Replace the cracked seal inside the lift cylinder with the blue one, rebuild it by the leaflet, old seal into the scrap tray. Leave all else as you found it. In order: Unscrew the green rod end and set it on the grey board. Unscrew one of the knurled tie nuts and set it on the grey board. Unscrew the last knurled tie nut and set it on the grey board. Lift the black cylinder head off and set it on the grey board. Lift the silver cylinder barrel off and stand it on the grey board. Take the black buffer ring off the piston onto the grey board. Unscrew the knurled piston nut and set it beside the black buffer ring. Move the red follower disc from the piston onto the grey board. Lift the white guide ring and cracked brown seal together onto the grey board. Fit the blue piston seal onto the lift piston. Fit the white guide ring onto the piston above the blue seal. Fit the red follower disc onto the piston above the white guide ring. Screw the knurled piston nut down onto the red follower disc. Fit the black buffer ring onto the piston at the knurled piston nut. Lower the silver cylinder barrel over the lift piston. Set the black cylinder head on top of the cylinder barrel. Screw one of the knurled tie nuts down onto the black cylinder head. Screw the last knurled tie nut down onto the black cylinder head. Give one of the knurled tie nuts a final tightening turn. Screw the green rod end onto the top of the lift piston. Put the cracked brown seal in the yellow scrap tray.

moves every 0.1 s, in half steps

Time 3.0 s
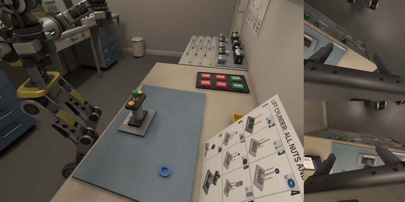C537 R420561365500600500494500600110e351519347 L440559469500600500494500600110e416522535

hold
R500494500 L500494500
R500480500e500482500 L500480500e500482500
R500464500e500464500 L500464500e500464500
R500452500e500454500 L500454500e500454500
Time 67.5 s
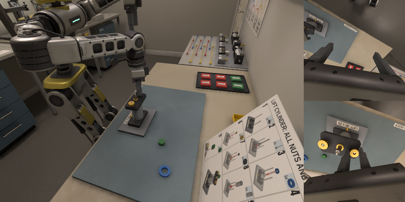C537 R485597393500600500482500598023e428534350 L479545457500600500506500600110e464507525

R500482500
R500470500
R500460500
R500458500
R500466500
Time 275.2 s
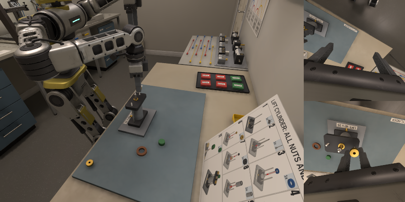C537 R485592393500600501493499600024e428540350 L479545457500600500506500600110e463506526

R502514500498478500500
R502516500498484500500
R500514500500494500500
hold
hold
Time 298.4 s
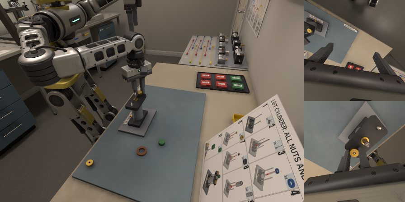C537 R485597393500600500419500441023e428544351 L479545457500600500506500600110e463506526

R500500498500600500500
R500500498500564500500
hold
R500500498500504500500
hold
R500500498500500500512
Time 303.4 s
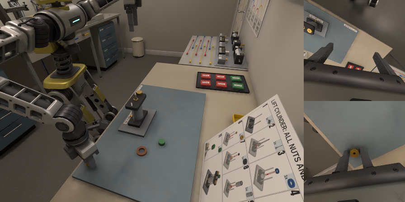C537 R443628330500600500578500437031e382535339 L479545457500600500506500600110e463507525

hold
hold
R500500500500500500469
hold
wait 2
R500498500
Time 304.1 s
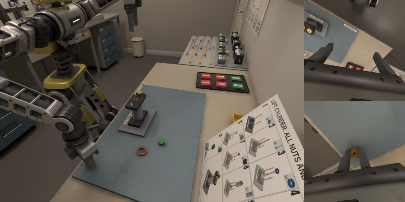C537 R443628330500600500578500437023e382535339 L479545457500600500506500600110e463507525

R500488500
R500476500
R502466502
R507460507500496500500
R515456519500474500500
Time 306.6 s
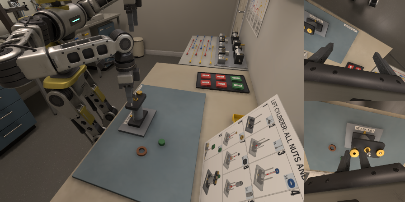C537 R479592374500600500494500600023e414541343 L479545457500600500506500600110e463506526

hold
hold
hold
R500506500500510500500
R500512500500518500500
R500514500500514500500
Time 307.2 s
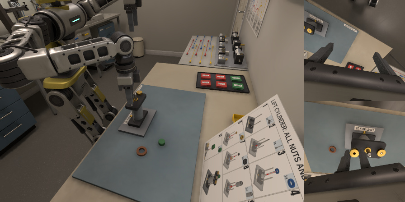C537 R479593374500600500498500600023e414541343 L479545457500600500506500600110e463506526

R500512500
R500508500
hold
hold
hold
R500502500
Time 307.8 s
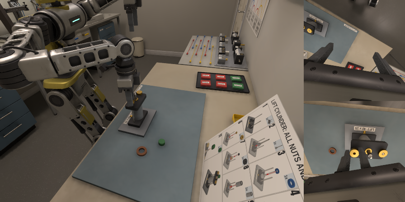C537 R479595374500600500502500600023e414542343 L479545457500600500506500600110e463506526

R500506500
R500510500
R500508500500508500500
R500504500502548500500e504492501
R500502500502590500500
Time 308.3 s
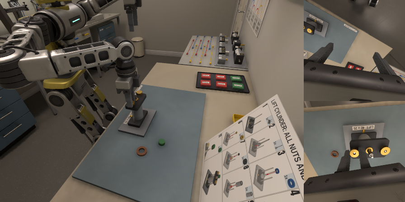C537 R479597374500600500526500597023e414541343 L479545457500600500506500600110e463506526

R500502500500608500500
R500502500500612500500
R500502500500614500500
R500502500500614500500
R500502500500614500500
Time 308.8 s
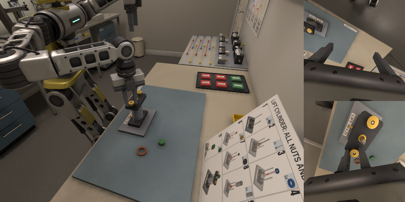C537 R479597374500600500593500537023e414542343 L479545457500600500506500600110e463506526

R500502500500614500500
R498502500500614500500
R498502500500612500500
R498502500500612500500e502494500
R498502500500614500500
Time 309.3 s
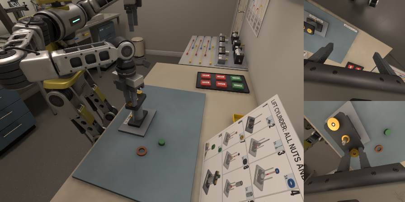C537 R479597374500600500572500430023e414542344 L479545457500600500506500600110e463506526

R498502500500614500500
R498502500500614500500
R498502500500614500500
R498502500500614500500
R498502500500612500500
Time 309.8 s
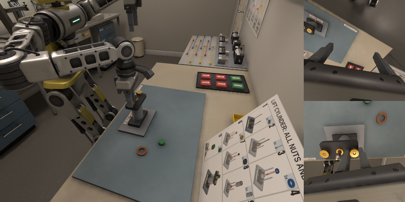C537 R479597374500600500475500403023e414542344 L479545457500600500506500600110e463506526

R498502500500612500500
R498502502502614500500e502494500
R498502502502614500500
R498502502502614500500
R498502502502614502500
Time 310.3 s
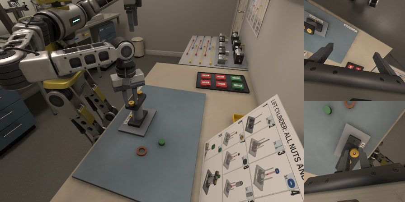C537 R479597374500600500404500473023e414542343 L479545457500600500506500600110e463506526

R498502502500614502500
R498502502500606500500
R500502502500566500500
R500502502502524500500
hold
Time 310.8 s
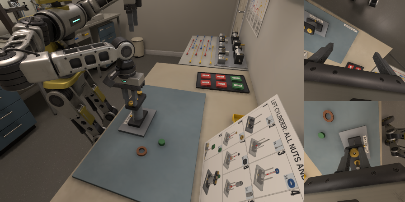C537 R479597374500600500406500534023e414543344 L479545457500600500506500600110e463506526

hold
R500502502500500500512
hold
R500500500
hold
R500500500500474500500
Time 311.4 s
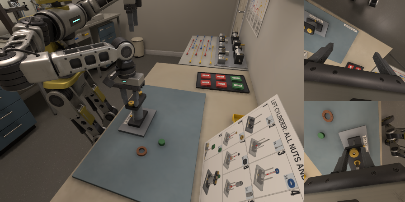C537 R479597374500600500406500534035e414543343 L479545457500600500506500600110e463506526

R500500500500430500500
R502500500500398500500
R502500498500388500500
R500500500500388500500
R500500500500388500500e502494500
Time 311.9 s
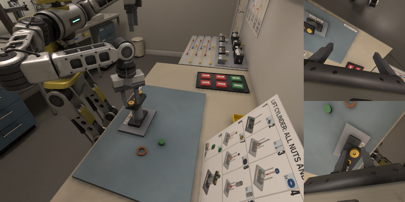C537 R479597374500600500408500461035e414543344 L479545457500600500506500600110e463506526

R500498500500386500500
R500498500500386500500
R500500500500388500500
R500500500500388500500
R500500500500388500500
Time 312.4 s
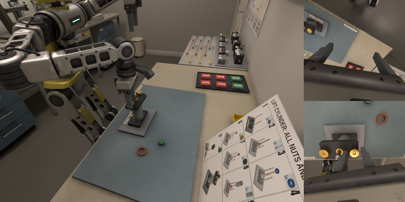C537 R479597374500600500498500400035e414543344 L479545457500600500506500600110e463506526

R500500500500388500500
R500500500502386500500e496492497
R500500500502386500500
R500498500500388498500
R500500500500388498500
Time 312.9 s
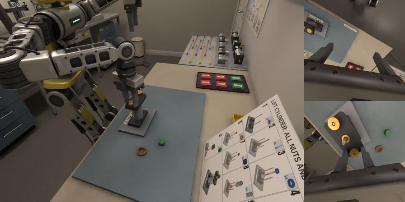C537 R479597374500600500579501439035e414542343 L479545457500600500506500600110e463506526

R500500500500388500500
R500500500500388500500
R500500500500386500500
R500500500500386500500
R500500500500388500500
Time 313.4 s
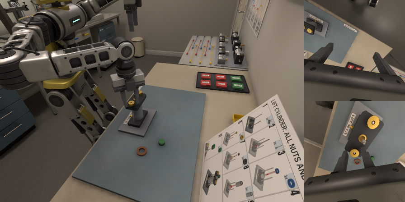C537 R479597374500600500593500538035e414542343 L479545457500600500506500600110e463506526

R500500500500388500500e502494500
R500500500500388500500
R500500500500388500500
R500500500500410500500
R500500500500450500500
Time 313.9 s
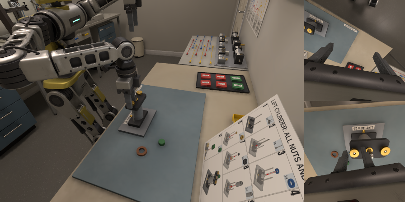C537 R479597374500600500510500599035e414541343 L479545457500600500506500600110e463506526

R500500500500484500465
R500500500500498500500
hold
hold
R500500500500524500500
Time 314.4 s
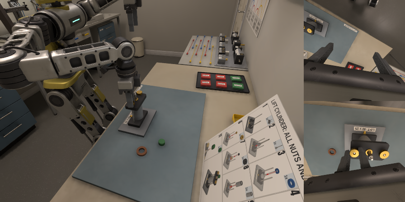C537 R479597374500600500505500600023e414542343 L479545457500600500506500600110e463506526

R500500500500570500500
R500500500500602500500
R500500500500612500500
R500500500500612500500e502496500
R500500500500614500500
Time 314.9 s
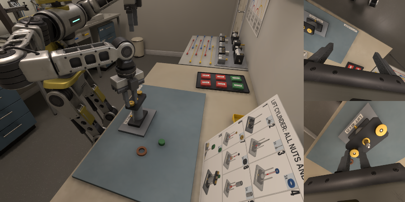C537 R479597374500600500577500564023e414542343 L479545457500600500506500600110e463506526

R500500500500614500500
R500500500500614500500
R500500500500614500500
R500500500500614500500
R500500500500612502500
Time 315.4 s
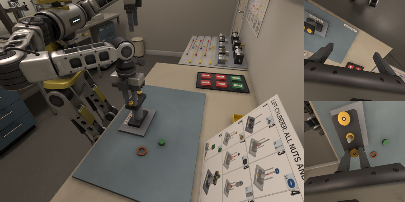C537 R479597374500600500589500455023e414542343 L479545457500600500506500600110e463506526

R500500500500612502500e502496500
R500500500500614500500
R500500500500614500500
R498500500500614500500
R498500500500614500500
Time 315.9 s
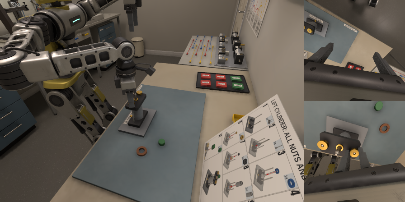C537 R479597374500600500517500401023e414542344 L479545457500600500506500600110e463506526

R498500500500614500500
R500500500500614500500
R500500500500614500500e502498500
R500500500500612500500
R500500500500612500500
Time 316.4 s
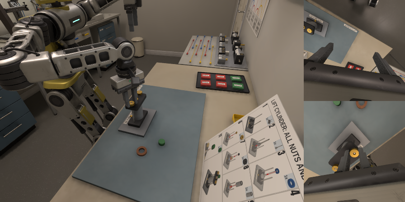C537 R479597374500600500417500444023e414542344 L479545457500600500506500600110e463506526

R500500500500614500500
R500500500500614500500
R500500500500614500500e502496500
R500500500500588500500
R500500500500544500500
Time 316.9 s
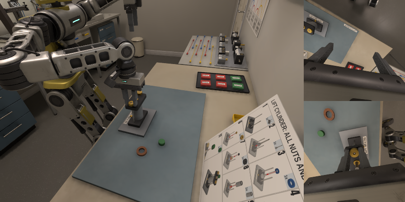C537 R479597374500600500404500528023e414542344 L479545457500600500506500600110e463506525

hold
hold
R500500500500500500512
hold
hold
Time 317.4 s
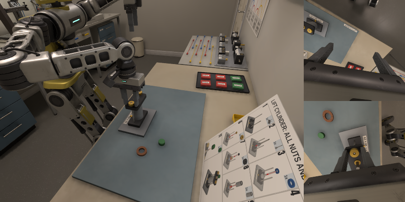C537 R479597374500600500406500534035e414542344 L479545457500600500506500600110e463506525

hold
R500500500500492500500
R500500500500454500500
R500500500500412500500
R500500500500392500500
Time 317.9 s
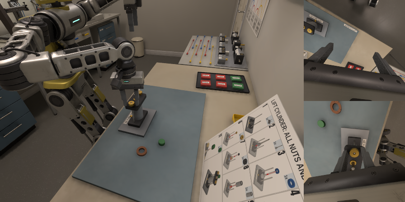C537 R479597374500600500400500491035e414543344 L479545457500600500506500600110e463506525

R500500500500388500500
R500500500500386500500
R500500500500386500500
R500500500500388500500
R500500500500388500500e502494500
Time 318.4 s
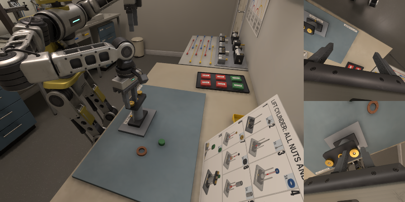C537 R479597374500600500457500410035e414543344 L479545457500600500506500600110e463506525

R500500500500386500500
R500498500500386500500
R500500500500388500500
R500500500500388500500
R500500500500388500500
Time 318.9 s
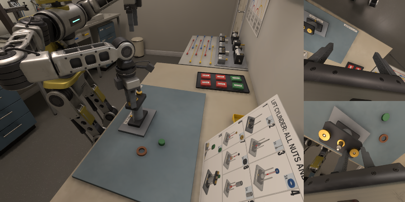C537 R479597374500600500557500418035e414542344 L479545457500600500506500600110e463506526

R500500500502388500500
R500500500502386500500e502494500
R500500500500386500500
R500500500500388498500
R500500500500388500500
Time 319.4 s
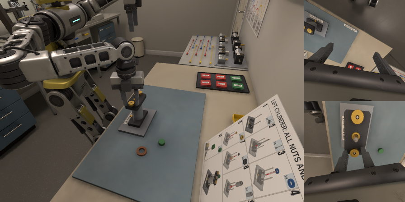C537 R479597374500600501600500507035e414542343 L479545457500600500506500600110e463506526

R500500500500388500500
R500500500500388500500
R500500500500386500500
R500500500500386500500
R500500500500388500500e502494500
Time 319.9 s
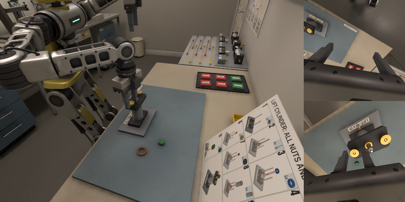C537 R479597374500600500553500585035e414542344 L479545457500600500506500600110e463506526

R500500500500394500500
R500500500500430500500
R500500500500470500465
hold
hold
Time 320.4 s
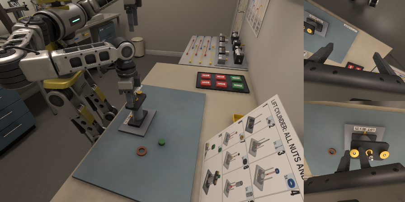C537 R479597374500600500503500600024e414541343 L479545457500600500506500600110e463506526

hold
R500500500500508500500
R500500500500546500500
R500500500500588500500
R500500500500610500500
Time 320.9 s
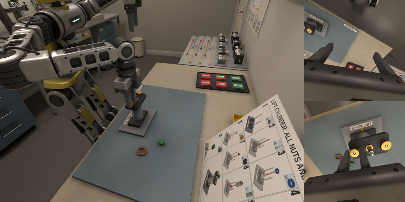C537 R479597374500600500544500590024e414542343 L479545457500600500506500600110e463506526

R500500500500614500500
R500500500500614500500
R500500500500612500500e502496500
R500500500500612500500
R500500500500614500500
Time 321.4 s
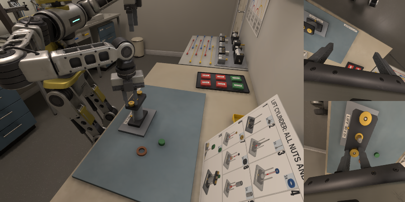C537 R479597374500600500600500507024e414542343 L479545457500600500506500600110e463506526

R500500500500614500500
R500500500500614502500
R500500500500614502500
R500500500500614500500e502496500
R500500500500614500500
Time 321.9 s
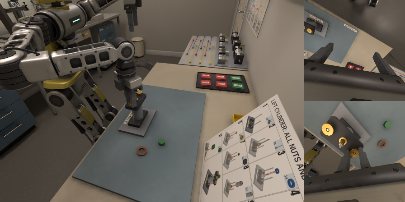C537 R479597374500600500555500417024e414542344 L479545457500600500506500600110e463506526

R500500500500614500500
R500500500500614500500
R500500500500612500500
R500500500500612500500
R500500500500614500500
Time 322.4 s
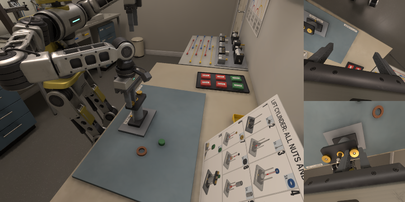C537 R479597374500600500456500410024e414543344 L479545457500600500506500600110e463506526

R500500500500614500500e502496500
R500500500500614500500
R500500500500614500500
R500500500500614500500
R500500500500614500500
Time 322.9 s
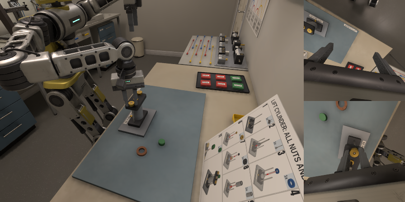C537 R479597374500600500400500494024e414543344 L479545457500600500506500600110e463506526

R500500500500606500500
R500500500500566500500
R500500500500524500500
hold
hold
R500500500500500500512
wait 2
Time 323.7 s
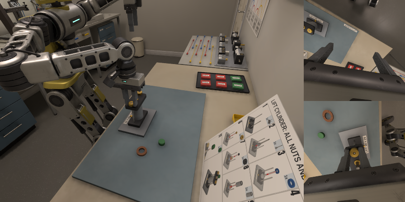C537 R479597374500600500406500534024e414543344 L479545457500600500506500600110e463506526

hold
hold
hold
R500500500500492500500
R500500500500454500500
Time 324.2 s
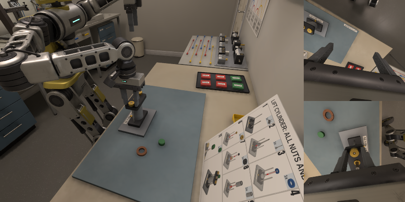C537 R479597374500600500405500532036e414543344 L479545457500600500506500600110e463506526

R500500500500412500500e502494500
R500500500500392500500
R500500500500388500500
R500500500500388500500
R500500500500386500500
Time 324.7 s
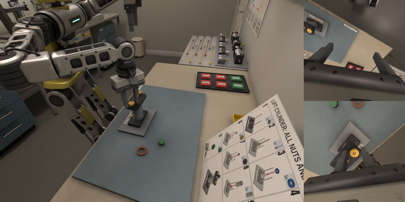C537 R479597374500600500424500435036e414543344 L479545457500600500506500600110e463506526

R500500500500386500500
R500500500500388500500
R500500500500388500500
R500500500500388500500e496492497
R500500500502386500500
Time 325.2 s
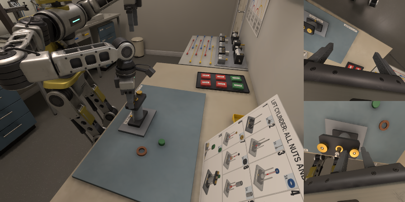C537 R479597374500600500518500402036e414542344 L479545457500600500506500600110e463506526

R500500500502386500500
R500500500500388500500
R500500500500388500500
R500500500500388500500
R500500500500388500500
